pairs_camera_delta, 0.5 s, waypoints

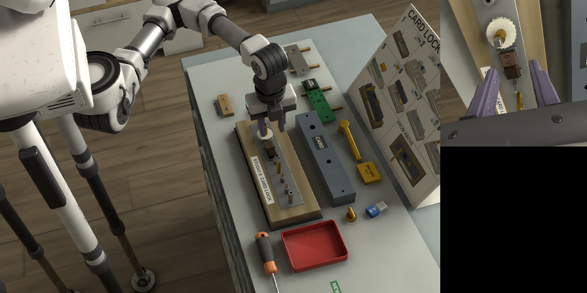R 127 -44 1376, 10 62 77, 97 -24 8, 37. Base. Camera 2013, -10 -63 -77

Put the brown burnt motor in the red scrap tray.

position x=-3 y=+22 z=-2 rotation rx=+0.2 ry=+0.0 rz=+0.2 | base forward=-1 left=+0 turn_left=+0.0
